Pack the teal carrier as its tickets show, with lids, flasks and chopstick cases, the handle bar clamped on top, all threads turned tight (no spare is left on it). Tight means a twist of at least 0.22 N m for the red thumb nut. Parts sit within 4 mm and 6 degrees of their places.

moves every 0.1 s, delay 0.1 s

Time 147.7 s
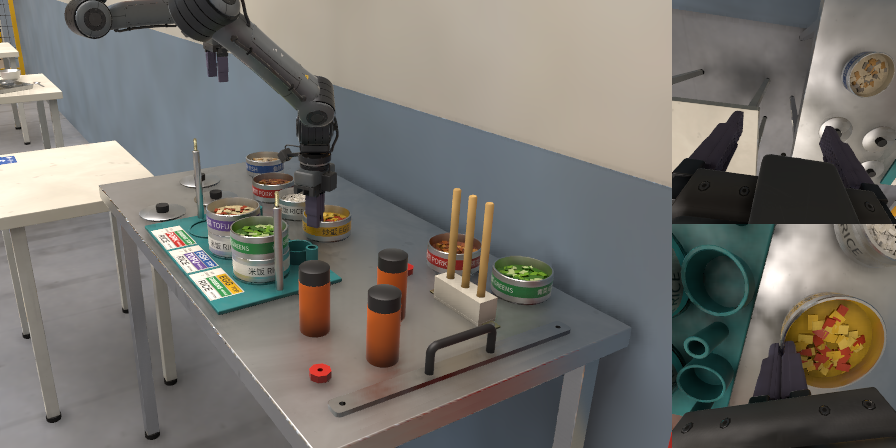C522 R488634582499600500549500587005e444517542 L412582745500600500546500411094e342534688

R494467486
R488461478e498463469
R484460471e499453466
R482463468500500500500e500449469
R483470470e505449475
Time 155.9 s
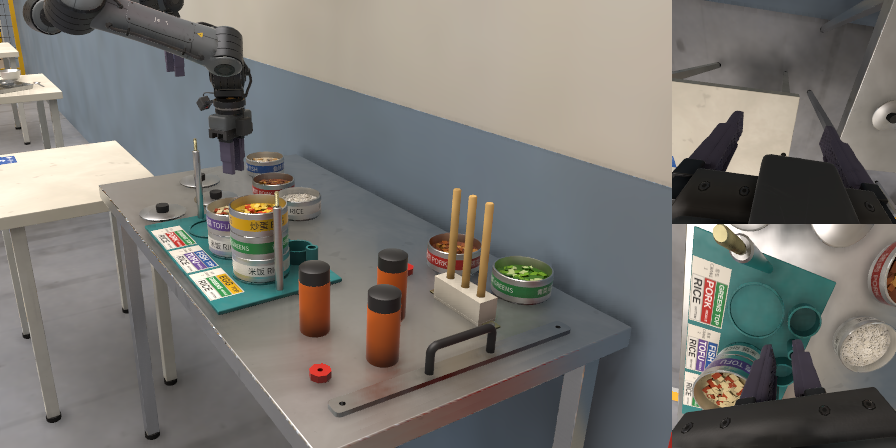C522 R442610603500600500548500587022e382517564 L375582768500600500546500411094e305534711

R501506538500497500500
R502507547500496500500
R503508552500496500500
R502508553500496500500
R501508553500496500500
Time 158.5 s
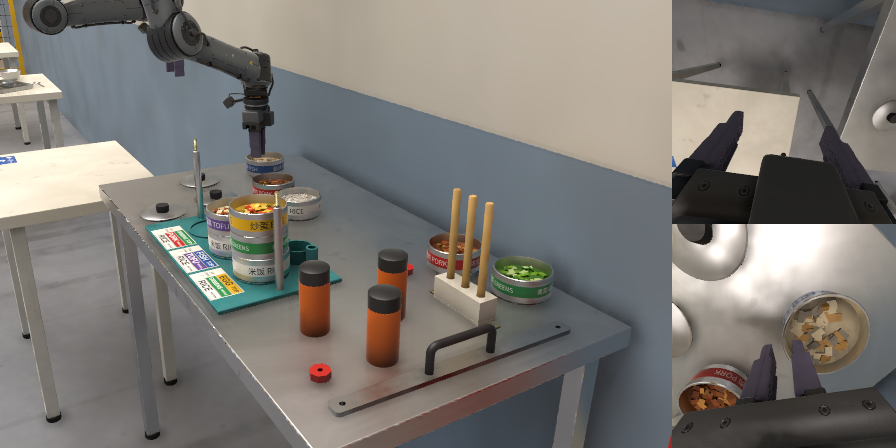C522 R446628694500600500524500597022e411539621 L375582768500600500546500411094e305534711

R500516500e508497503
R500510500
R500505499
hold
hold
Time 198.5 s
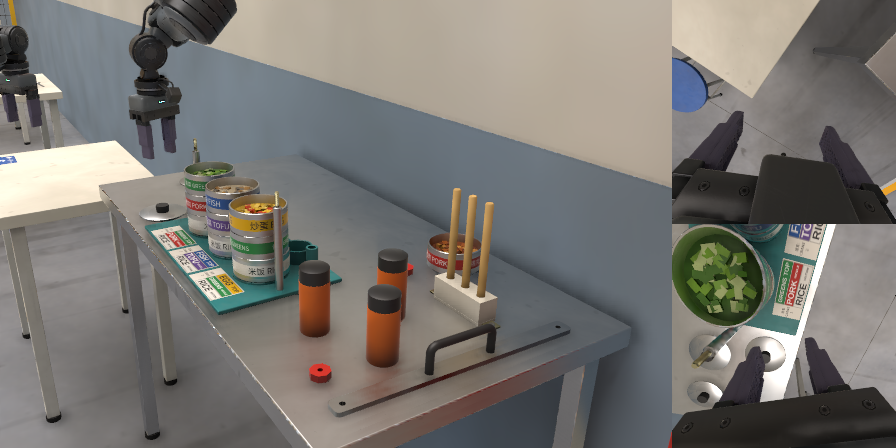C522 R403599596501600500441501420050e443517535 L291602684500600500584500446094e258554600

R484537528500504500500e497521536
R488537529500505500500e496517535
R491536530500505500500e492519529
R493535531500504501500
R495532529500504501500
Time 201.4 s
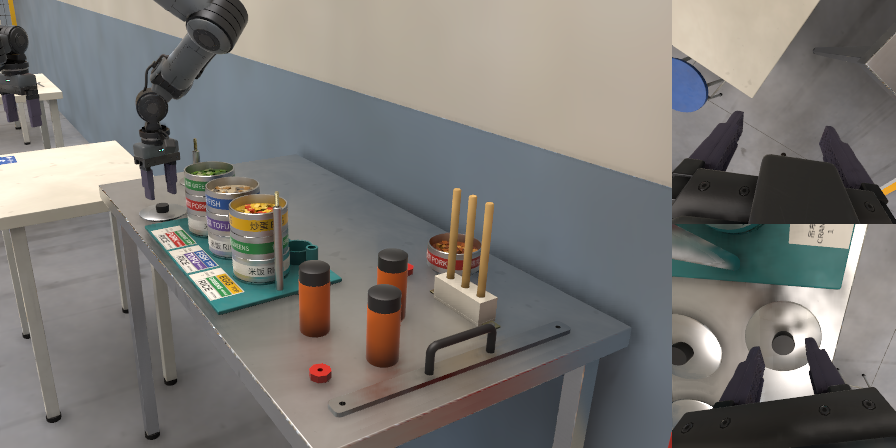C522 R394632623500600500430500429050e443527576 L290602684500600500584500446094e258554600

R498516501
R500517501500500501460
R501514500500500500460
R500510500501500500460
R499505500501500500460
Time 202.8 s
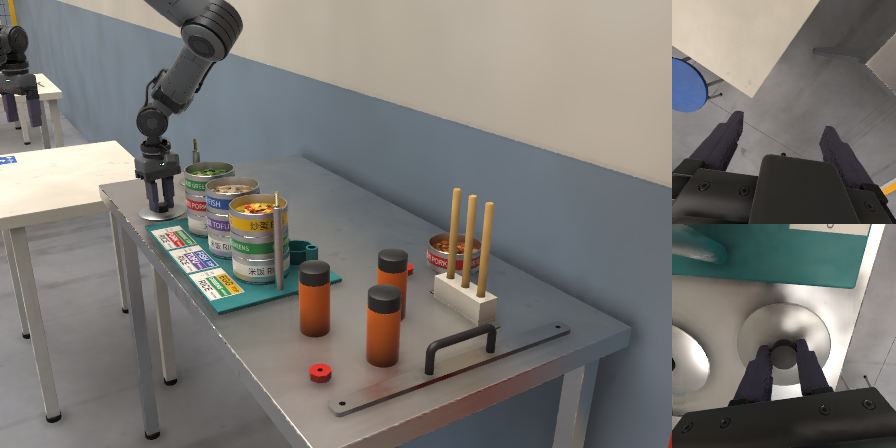C522 R394637623500600500430500429031e442528577 L290602684500600500584500446094e258554600

R503455498
R506450497
R508450495
R508450494e515475499
R508449494e517466506
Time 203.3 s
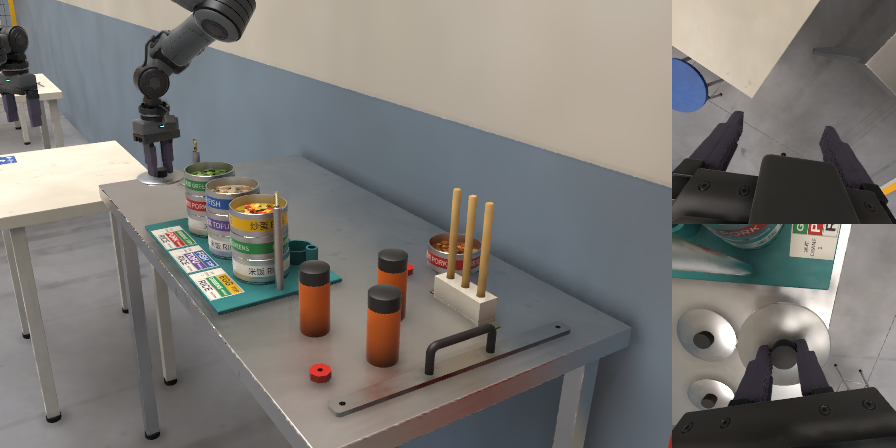C522 R396615622500600501430500428031e448520574 L290602684500600500584500446094e258554600

R508449494e518457510
R508450494e517452509
R511451491e515450502
R516455487e513448491
R526470479e510455469
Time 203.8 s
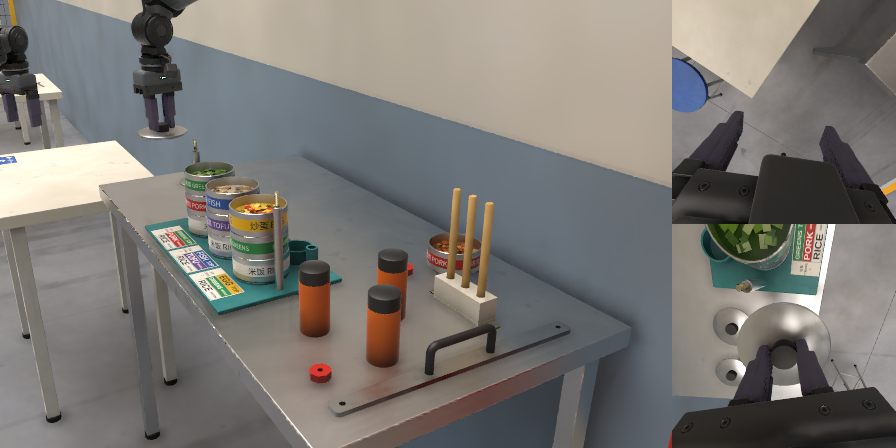C522 R401587618500600501430501429031e457496576 L290602684500600500584500446094e258554600

R535486471e504472445
R538496467
R538502468
R536513471
R531524475
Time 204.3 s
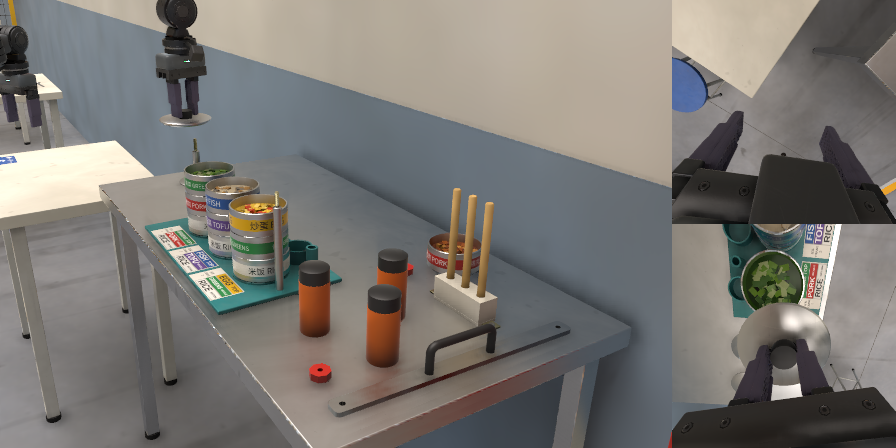C522 R419579603499600500430500428031e458482547 L290602684500600500584500446094e258554600

R522534482
R513538490
R506531495
R503520497
R502510499
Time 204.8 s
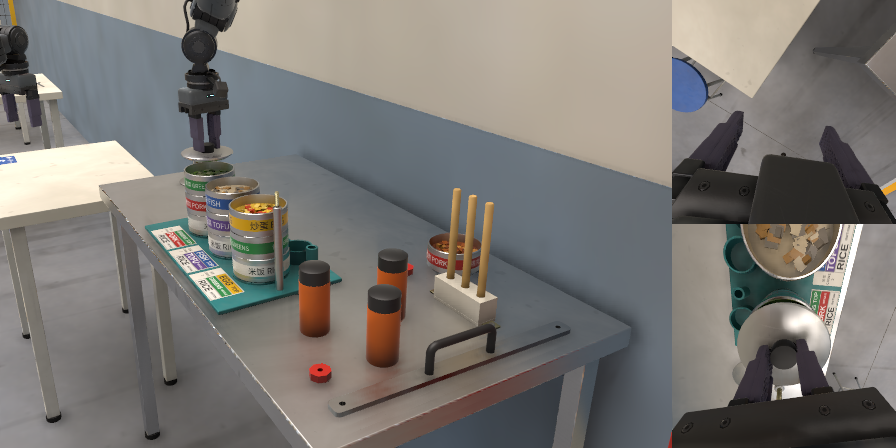C522 R430596594500600500430500428031e455485537 L290602684500600500584500446094e258554600

hold
hold
hold
hold
R500503500
R501506499
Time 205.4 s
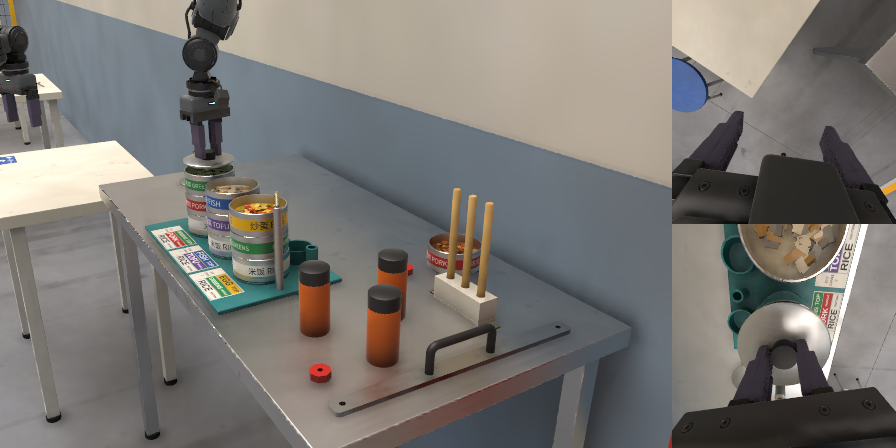C522 R430598594500600500430500429031e455486538 L290602684500600500584500446094e258554600

R500508499
R500510500
R500508500
R500505500
hold
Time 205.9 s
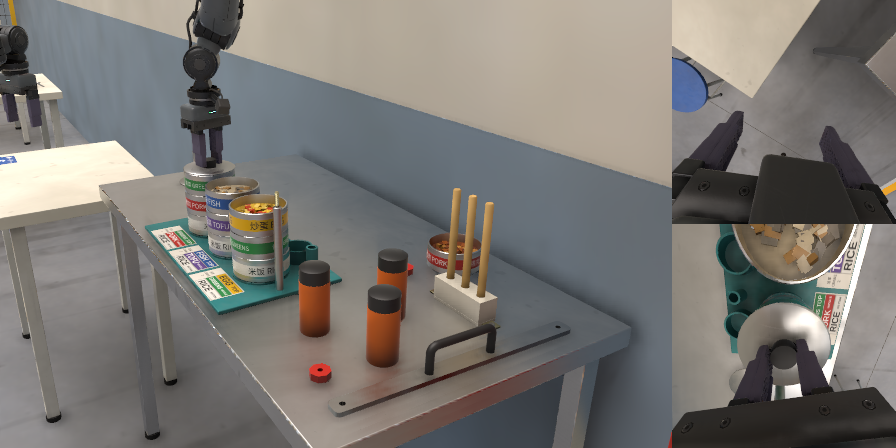C522 R430603594500600500430500429031e456488540 L290602684500600500584500446094e258554600

R500501500
hold
hold
R500500500
hold
hold
hold
R500500500500500500518
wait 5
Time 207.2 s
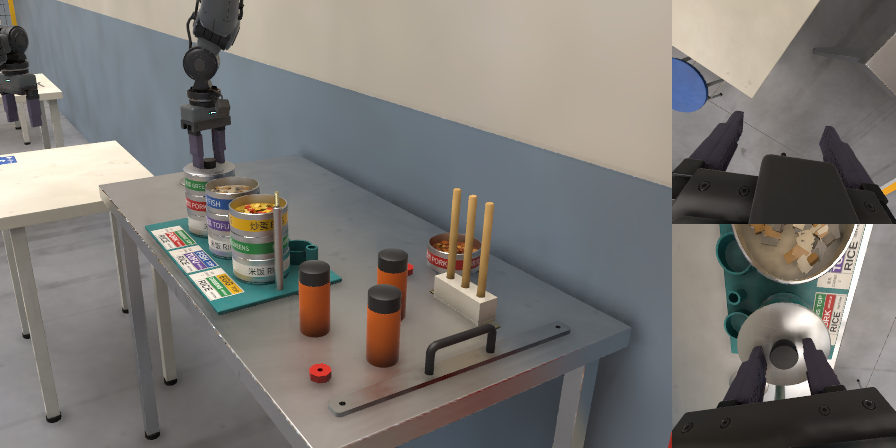C522 R430603594500600500430500429049e456488540 L290602684500600500584500446094e258554600

R500496501
R499487504
R497479511
R493473523
R490473536
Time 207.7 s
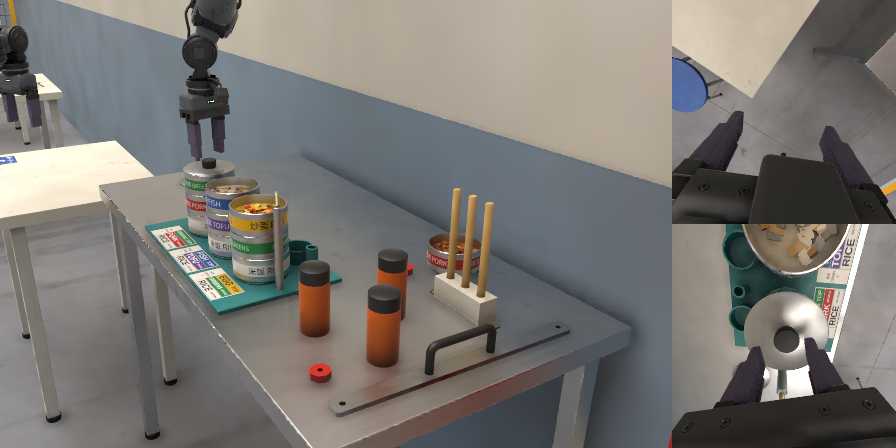C522 R429594599500600500430500429049e456486542 L290602684500600500584500446094e258554600

R488480545
R486488548499499500500
R485497550e504505560
R486507549500500500500e498508559
R487518546e494512553
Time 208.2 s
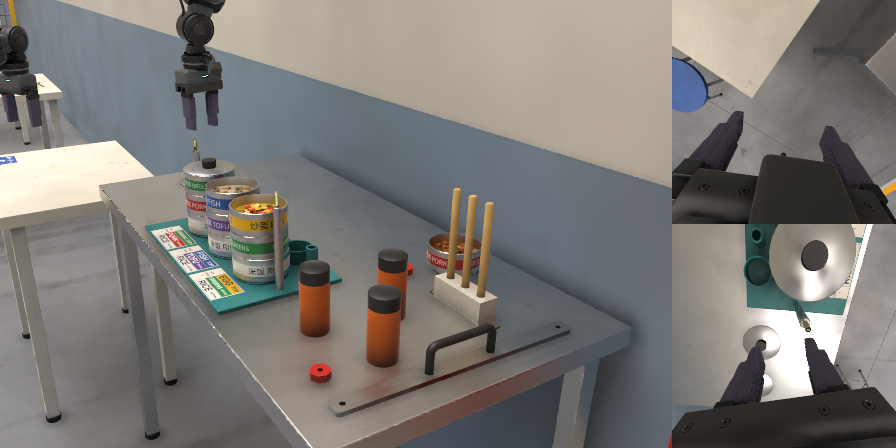C522 R422589623500600500431500428049e459488565 L291602684500600500584500446094e258554600

R487526543
R487530542
R488530542
R488530541
R488531540
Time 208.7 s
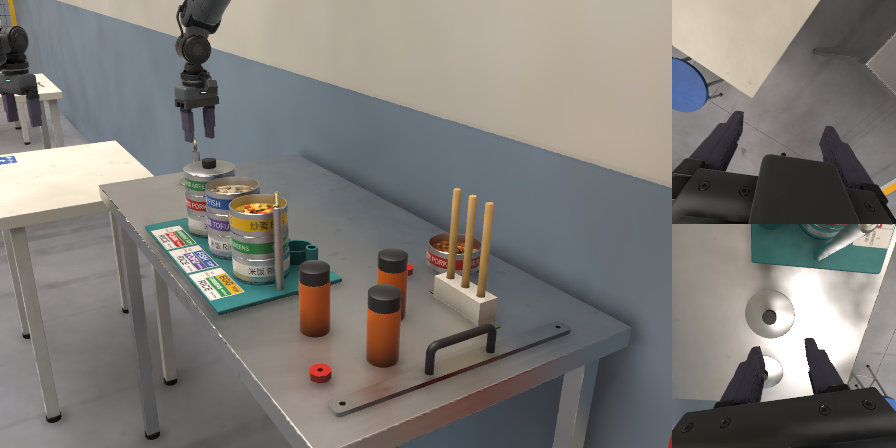C522 R415604647500600499430500428049e453498592 L290602684500600500584500446094e258554600

R488531540
R489530541
R489530541e466517538
R489530541
R489529538
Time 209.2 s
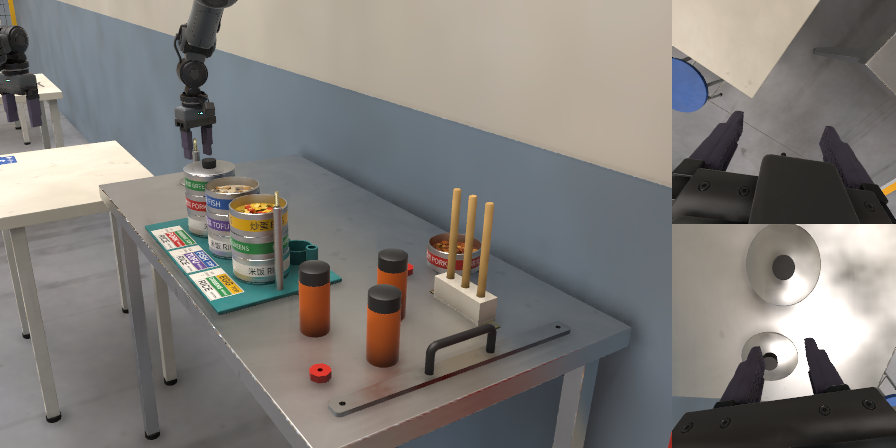C522 R408622670500600499431499428049e437509614 L290602684500600500584500446094e258554600

R491525533
R494518524
R497511514
R500504506
hold
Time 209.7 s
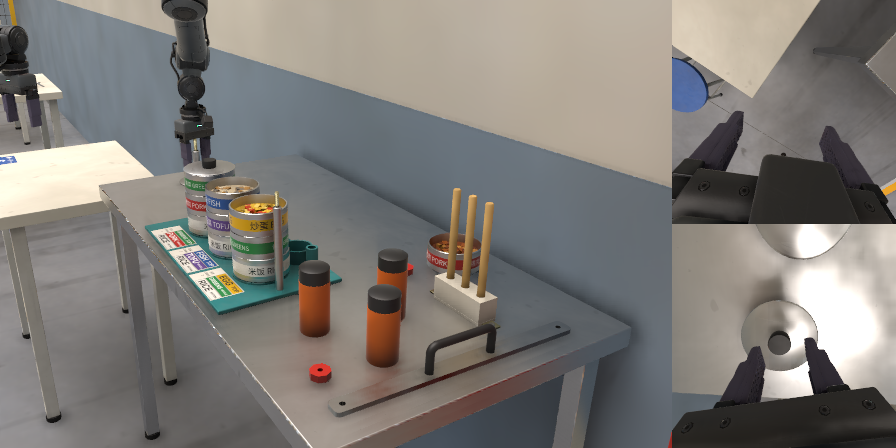C522 R404632684500600500431500428049e417517627 L290602684500600500584500446094e258554600

R501500500
hold
R501500500
R502500502
R503502503
R501507502
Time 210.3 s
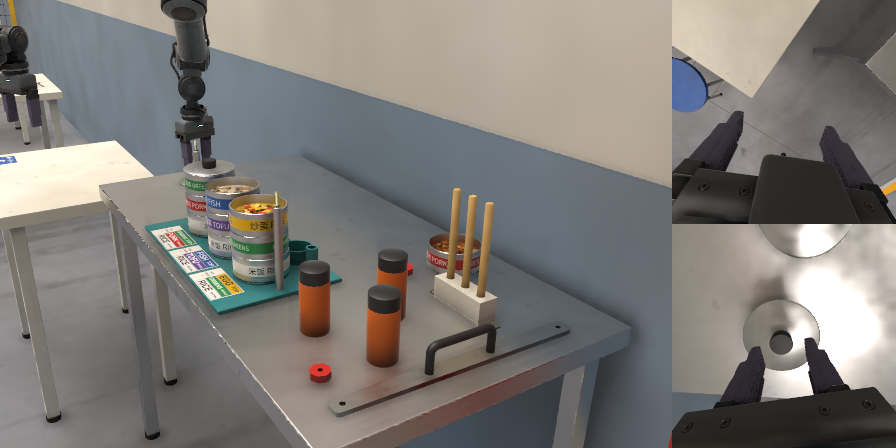C522 R405632684500600500430500428049e417517627 L290602684500600500584500446094e258554600

R500512501
R499516500
R500516500500501499460
R500513500500500500460
R500508500500500500460
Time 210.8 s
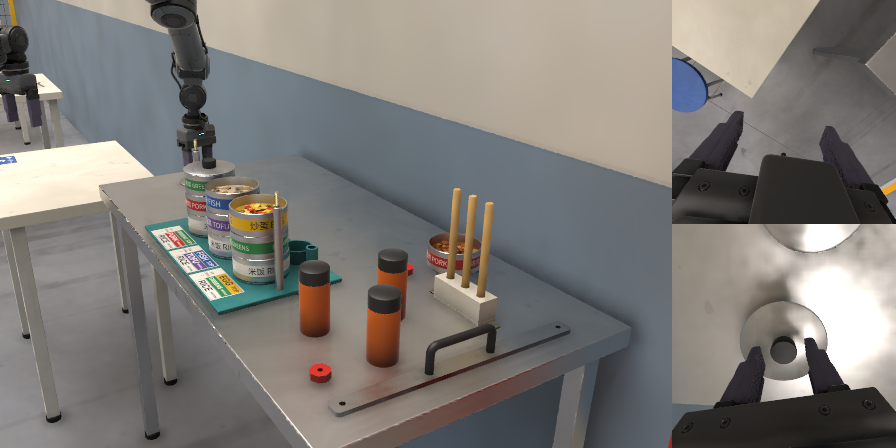C522 R405639685500600500430500429049e410521628 L290602684500600500584500446094e258554600

R501504500
R500501501500500500464
hold
hold
hold
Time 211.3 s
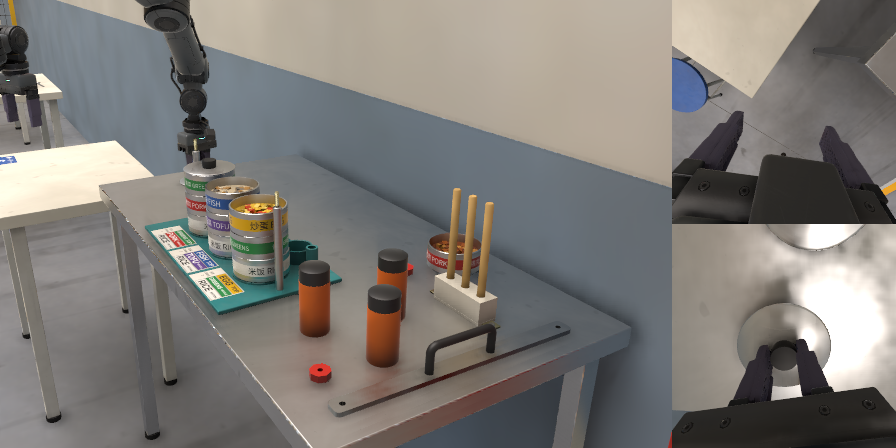C522 R405641685500600500430500428030e407523629 L290602684500600500584500446094e258554600

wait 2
R501490497
R503479492
R509469482500499500500
R510464472500498500500e554474476
R512463465500498500500e551473472
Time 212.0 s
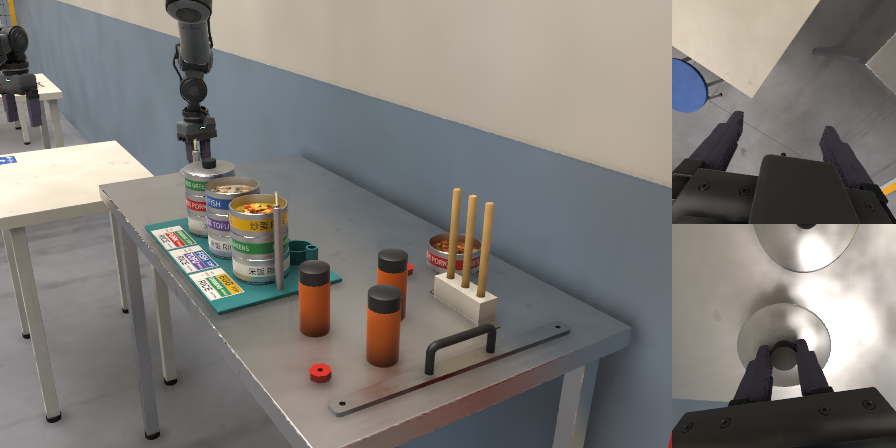C522 R407630679501600500431501428030e420517624 L290602684500600500584500446094e258554600

R512464462499497501500
R512464461499497501500
R513465462500498500500
R513465462500498500500
R512465462499497501500
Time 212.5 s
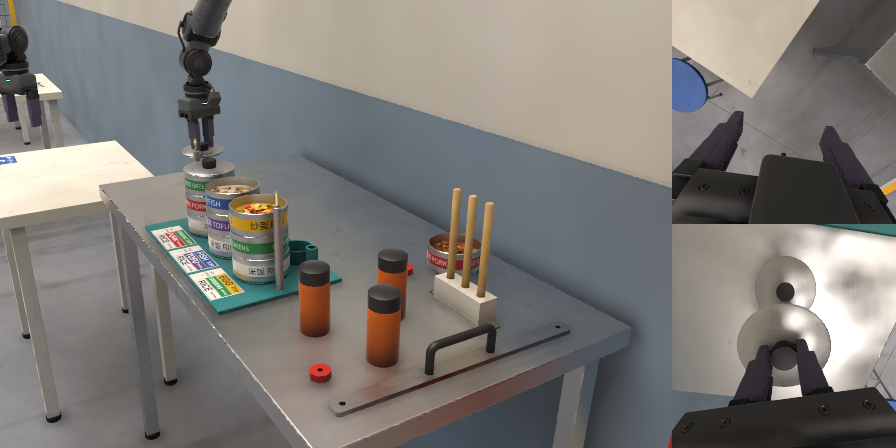C522 R415610658501600501434501425030e445504606 L290602684500600500584500446094e258554600

R512465462499497501500e522475464
R513465462499498500500
R513466462499498500500
R513468461500497500500
R515475457500497500500
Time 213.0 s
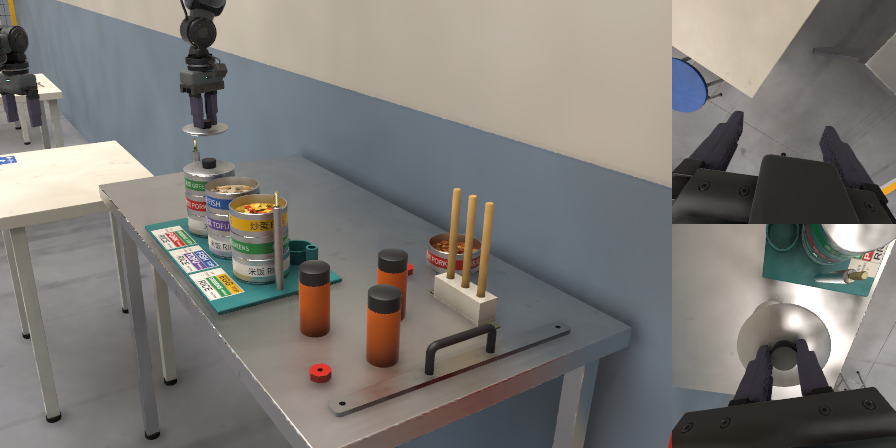C522 R422591637500600500438500422030e457491584 L290602684500600500584500446094e258554600

R516484454499497500500
R517492451499497500500
R517498450500497500500
R517501450500497500500
R517502450500497500500
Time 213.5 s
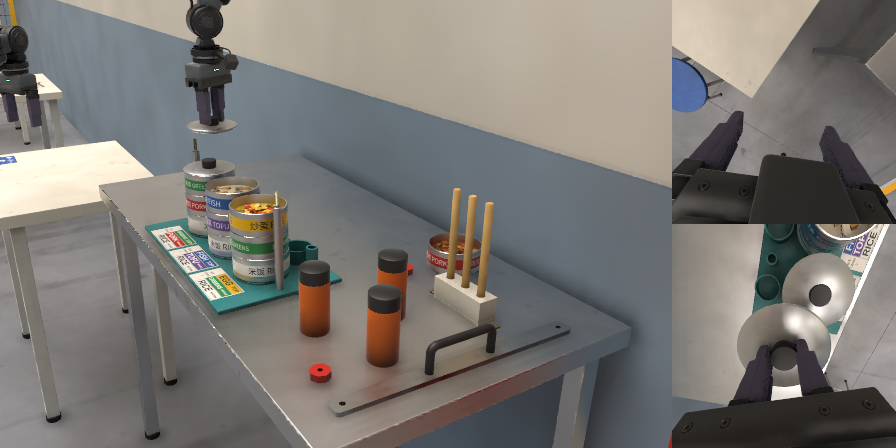C522 R431584610501600500443501418030e459484553 L290602684500600500584500446094e258554600

R518506451500497500500
R517511451499497500500
R517515452500497500500
R517517452500497500500
R516519455500497500500
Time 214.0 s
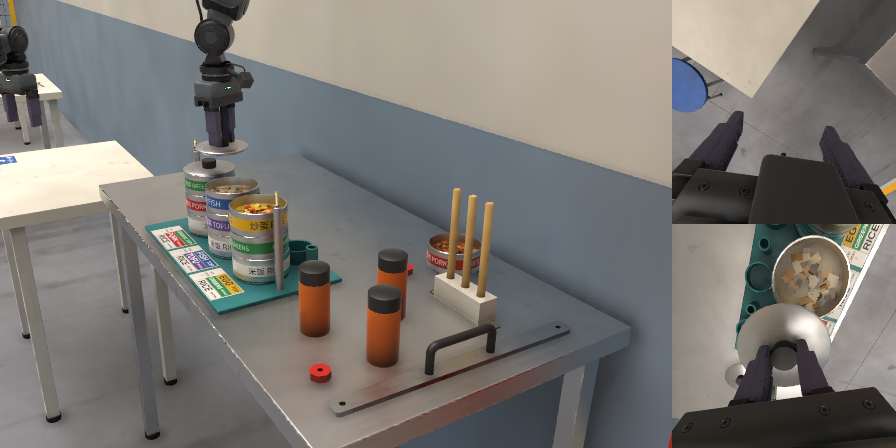C522 R441590583500600500448500415030e449480523 L290602684500600500584500446094e258554600

R514519461500497500500e482495475
R510516471
R506511482500499500500
R503505491
hold
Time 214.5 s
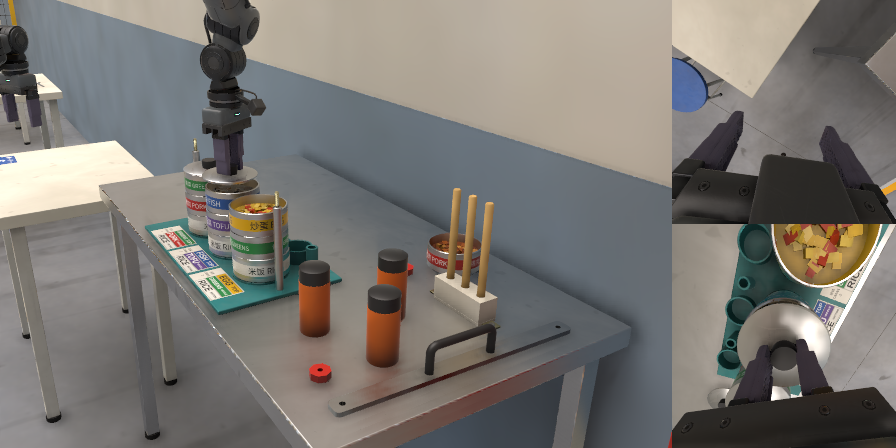C522 R446598566500600500451500413030e442478512 L290602684500600500584500446094e258554600

hold
hold
hold
R501503501
R502507502
R501509501
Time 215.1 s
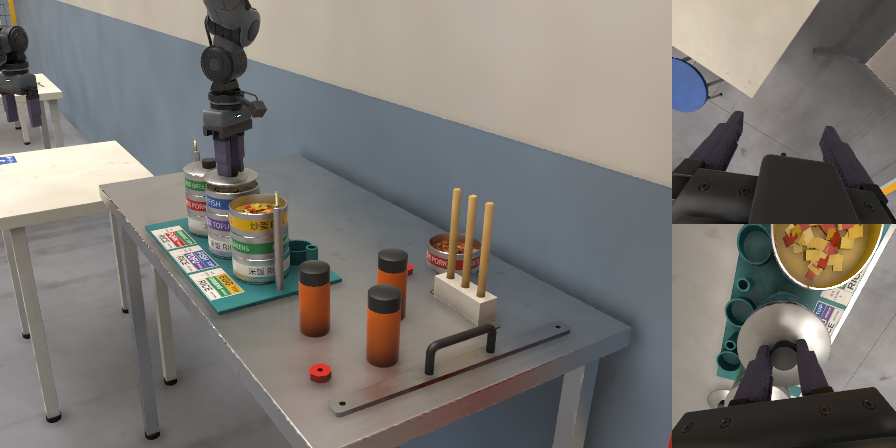C522 R447600566500600500451500413030e442478512 L290602684500600500584500446094e258554600

R500509500500500499500
R500508500
R500506500
hold
hold
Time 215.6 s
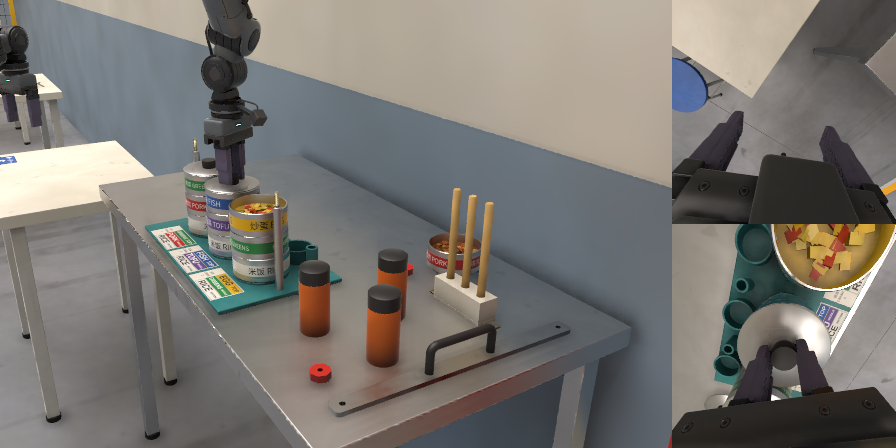C522 R447603566501600500451500413030e444479515 L291602684500600500584500446094e258554600

R500500500
hold
hold
hold
R500500500500500500518
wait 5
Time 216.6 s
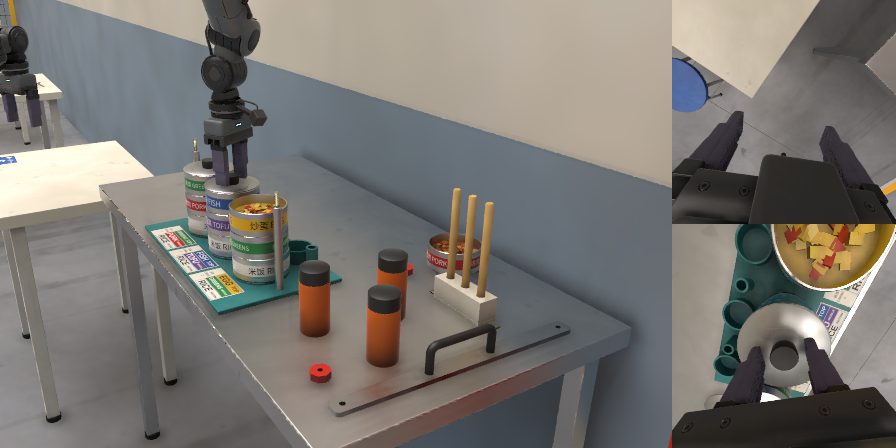C522 R447603566501600500451500413048e444479515 L290602684500600500584500446094e258554600

hold
R500492501
R499481503
R496475516
R491474532
R487480544
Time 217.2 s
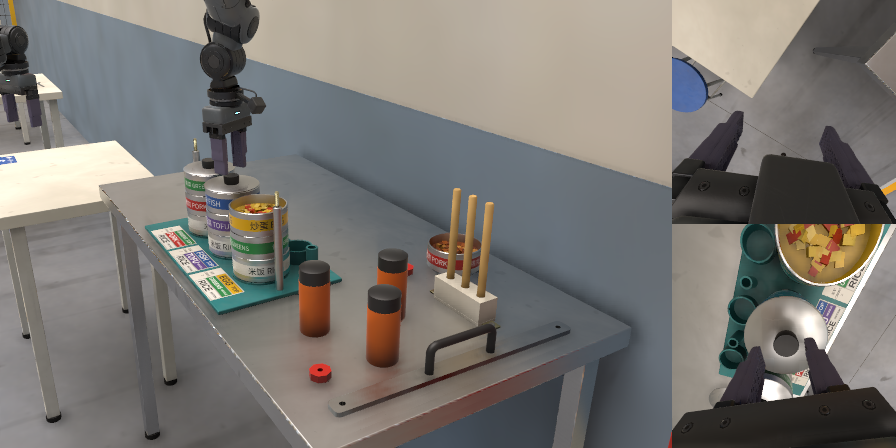C522 R446596569501600500451500413048e442478513 L290602684500600500584500446094e258554600

R486488549
R485492552500500501500
R484493552
R484492552
R485493552e516505558
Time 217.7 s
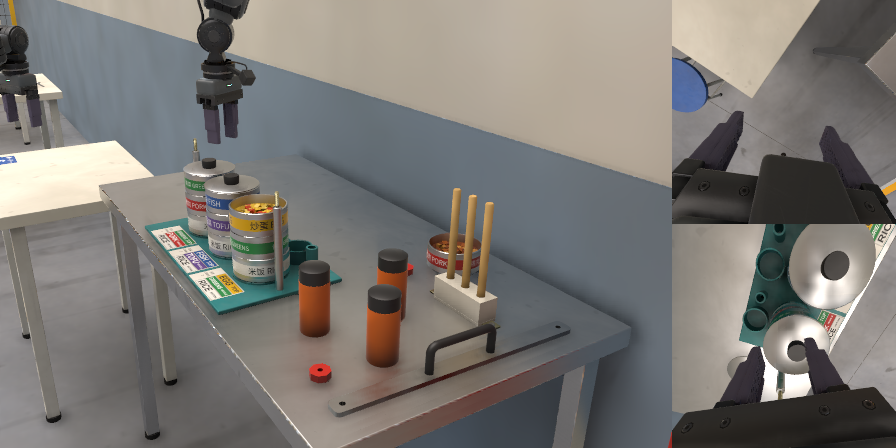C522 R437588599500600500451500413048e456484540 L290602684500600500584500446094e258554600

R485497552
R485503551
R486518544
R489534536
R491543529
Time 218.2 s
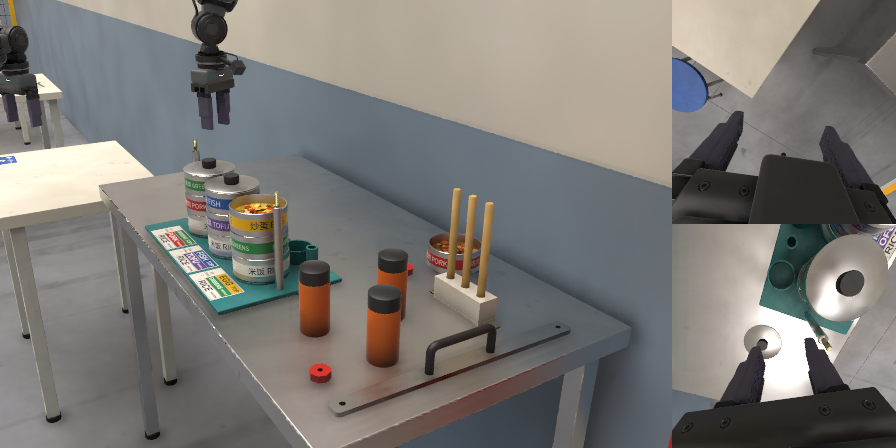C522 R430590624500600500451500413048e459488566 L290602684500600500584500446094e258554600

R492546527e490524538
R492547526e488523536
R492547526
R493545524
R493542523
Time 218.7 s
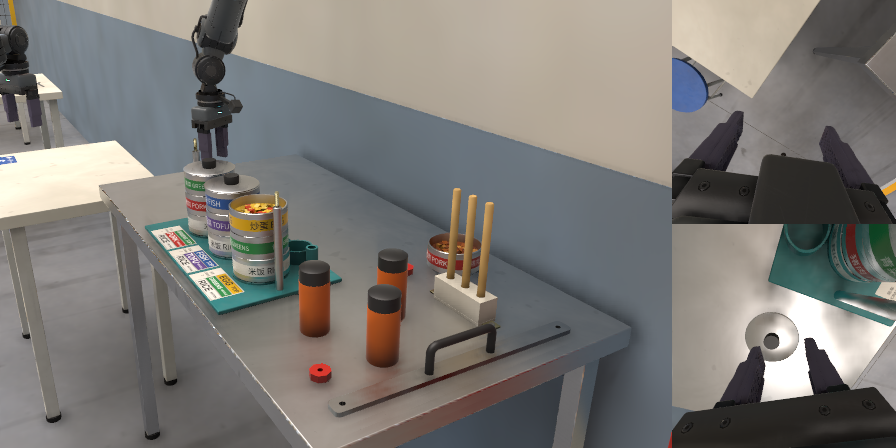C522 R425616640500600500451500413048e453502588 L290602684500600500584500446094e258554600

R495533518
R496522512
R499511506
R500504502
hold
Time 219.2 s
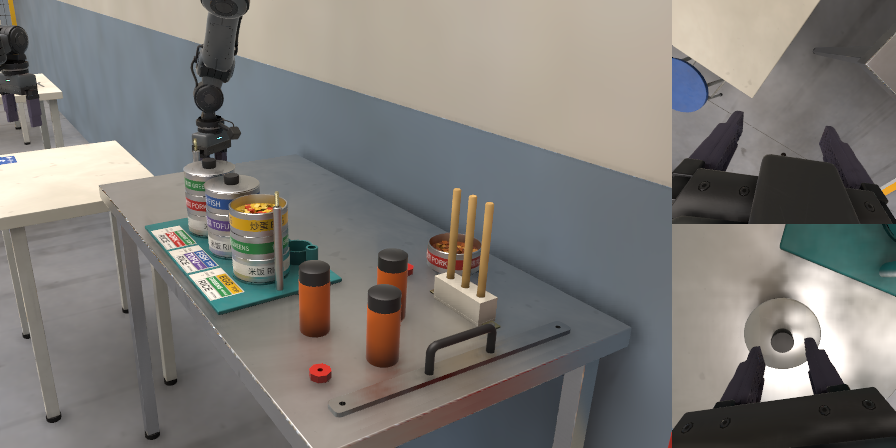C522 R422632648500600500451500413048e445512598 L290602684500600500584500446094e258554600

hold
R501505500500499500500
R501510500
R500515500
R500517500500500500460
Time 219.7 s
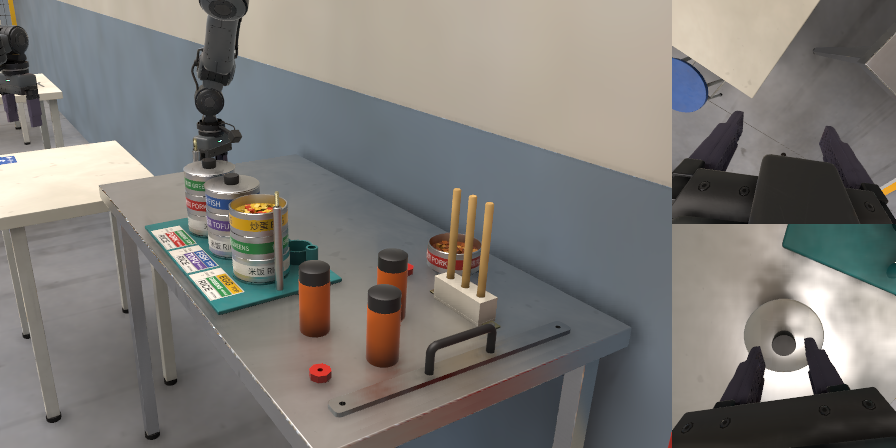C522 R422634648500600500452500412048e444514598 L291602684500600500584500446094e258554600

R500514500500500500460
R500510500500500500460
hold
R500501500
R500500500500500500460
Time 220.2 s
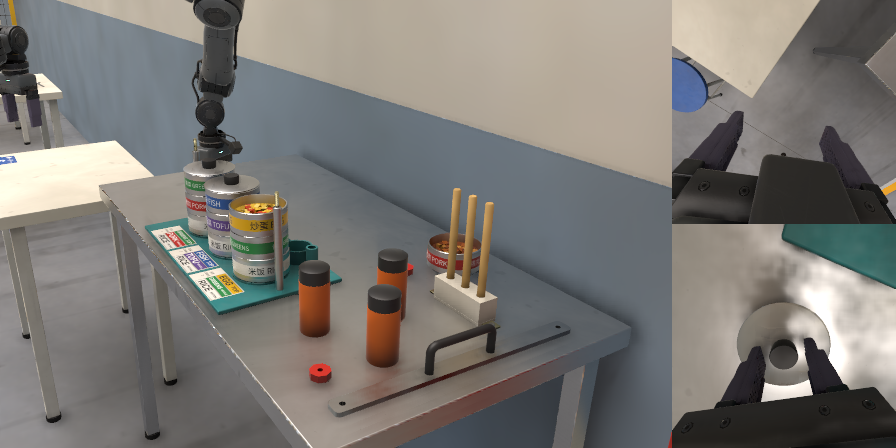C522 R422641649500600500452500412040e441518600 L290602684500600500584500446094e258554600

hold
R500500500
hold
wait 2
R506491496
R513482491e515483488
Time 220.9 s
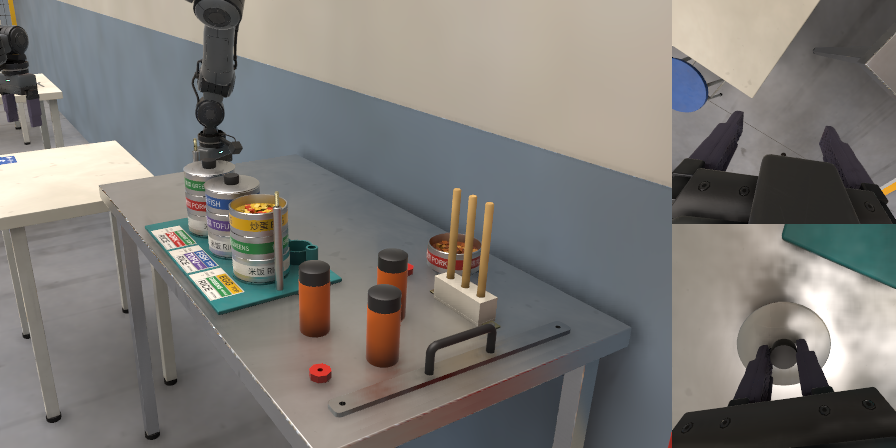C522 R422640648500600500452500412031e441518600 L290602684500600500584500446094e258554600

R524477484e520478481
R532475477e522477472
R536475471e522477466
R537476469e519478464
R535476467e517476461
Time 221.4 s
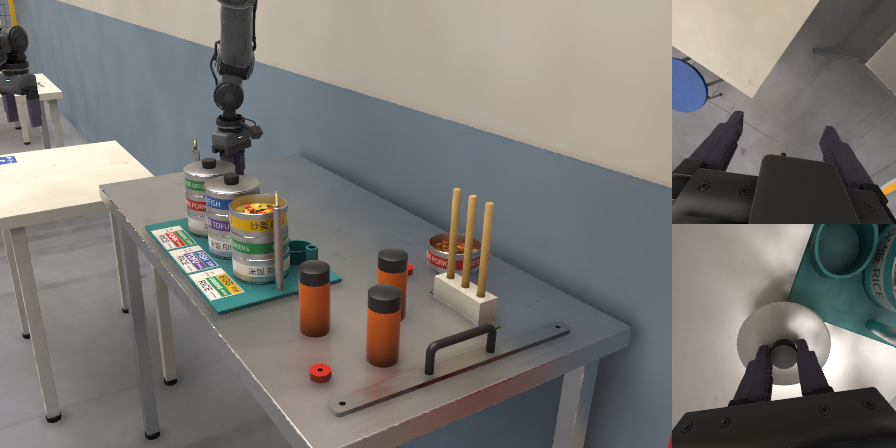C522 R438627636500600500452500412031e451507587 L291602684500600500584500446094e258554600

R533475467e514475461
R531474465
R529474463
R526474461
R523474460
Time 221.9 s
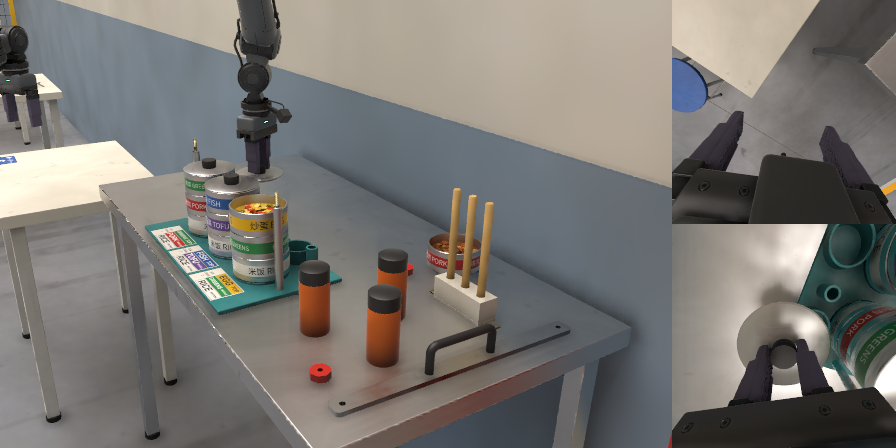C522 R457611614500600500452500412031e459492559 L290602684500600500584500446094e258554600

R520474459
R518474457
R516476455
R513479453500501500500
R509484450
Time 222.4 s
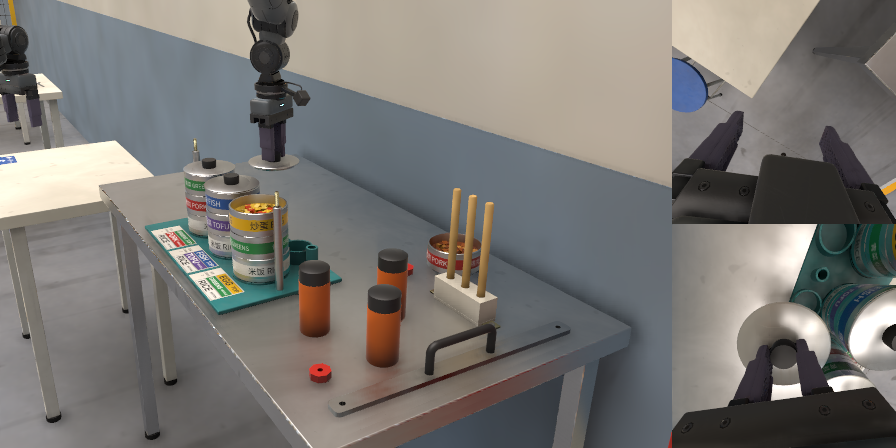C522 R467597590500600500451500413031e454483533 L291602684500600500584500446094e258554600

R506488448
R502492448
R499496447
R496500447e472493464 Le499500501
R493504447e472494467
